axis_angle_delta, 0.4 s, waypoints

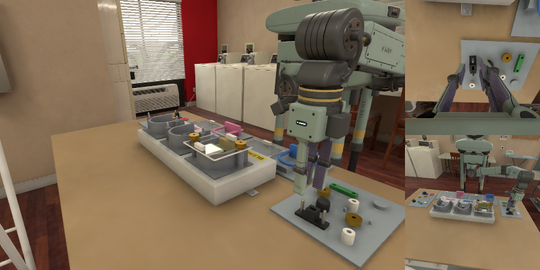R 701 321 78, 0 -1 -100, -100 3 0, 30. Base. Camera 1073 500 309, -56 -75 -34, -79 61 -3

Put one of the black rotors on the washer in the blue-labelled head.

position: -0.2 1.8 -1.1; rotation: 0.39 -0.18 0.90 1.1
base: 0.0 0.0 0.0
